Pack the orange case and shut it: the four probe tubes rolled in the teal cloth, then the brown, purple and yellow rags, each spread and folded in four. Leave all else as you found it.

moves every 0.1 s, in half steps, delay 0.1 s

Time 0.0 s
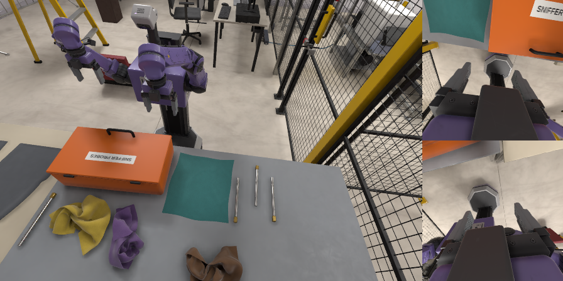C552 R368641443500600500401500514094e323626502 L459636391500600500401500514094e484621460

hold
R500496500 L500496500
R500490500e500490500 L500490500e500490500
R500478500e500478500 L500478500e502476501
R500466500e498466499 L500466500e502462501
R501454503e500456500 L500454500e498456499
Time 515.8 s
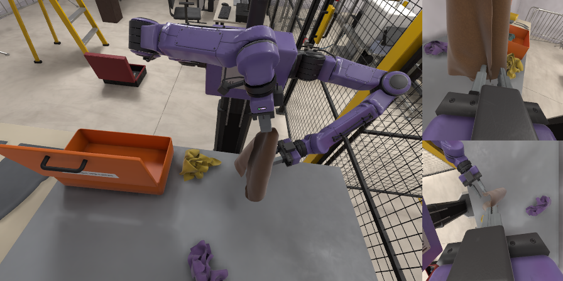C552 R544599338534594496487500401002e459565389 L557657350406526479478500597028e671603401

hold
hold
L500500500500500500486
hold
hold
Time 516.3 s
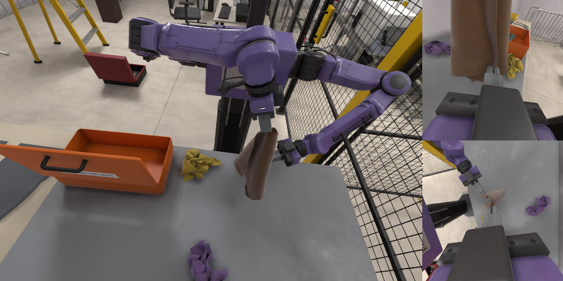C552 R544599338534594496487500401002e459565389 L557657350406526479478500597002e671603401

hold
hold
hold
hold
hold
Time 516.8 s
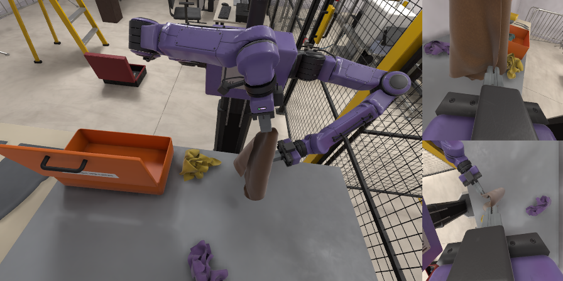C552 R544599338534594496487500401002e459565389 L557657350406526479478500597002e671603401

hold
hold
hold
hold
hold
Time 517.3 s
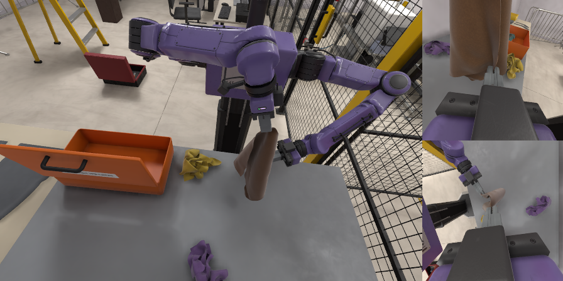C552 R544599338534594496487500401002e459565389 L557657350406526479478500597002e671603401

hold
hold
hold
hold
hold
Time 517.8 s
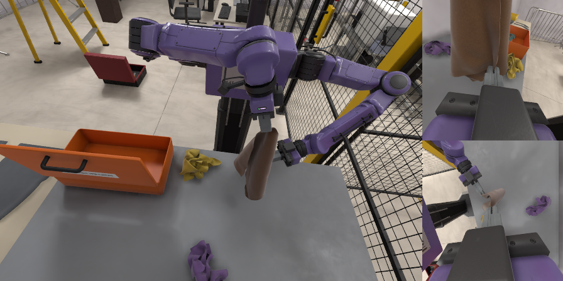C552 R544599338534594496487500401002e459565389 L557657350406526479478500597002e671603401

hold
hold
R498500499 L503498499499500497500
R496500498 L506498496500500496500
R491502496499500502500 L512496493500502491500
R489504495 L520494490502504487500
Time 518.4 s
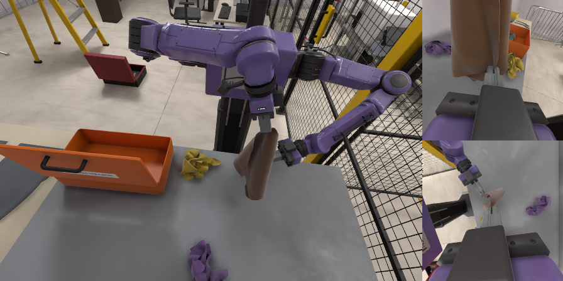C552 R543599338534594495487500401002e459565389 L558657350406528479478500598002e672602402

R484506492500500504500 L528492484500506482500
R482508491 L535490479502506479500
R480510490500502504500 L538488476501506474500
R480512490 L539486475502506472500
R480514490500500504500 L538484476501508471500
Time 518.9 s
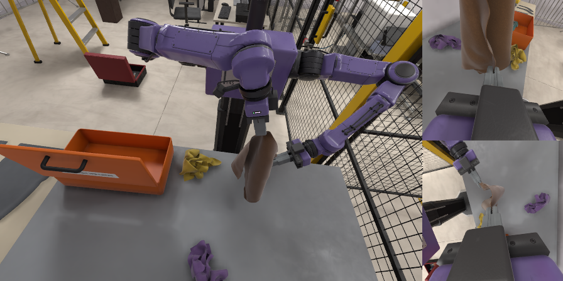C552 R540601336531595495486500401002e458566389 L565654345411543483483503598002e671591402

R481516489 L538484476501508471500
R483516489500500504500 L539482475501508474500
R485518490500502504500 L537480474501508474500
R486518491500500504500e496512494 L537478474501508474500
R486520491500500504500 L535478475501508471500
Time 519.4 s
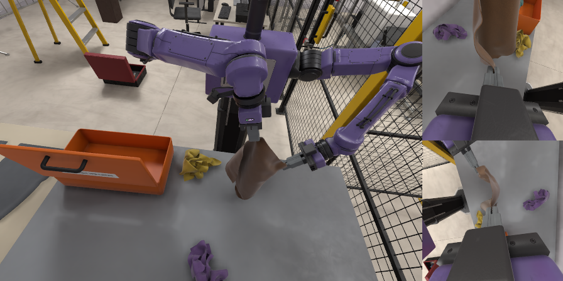C552 R536605334528596496486500401002e457567389 L573651340420559488489505599002e666578401

R486522491 L532476475502508472500
R485522490500500504500 L530476475502508472500
R486524491 L530474475502508472500
R489524490502500505500 L531474473501508471500
R494526490 L531472473500508473500
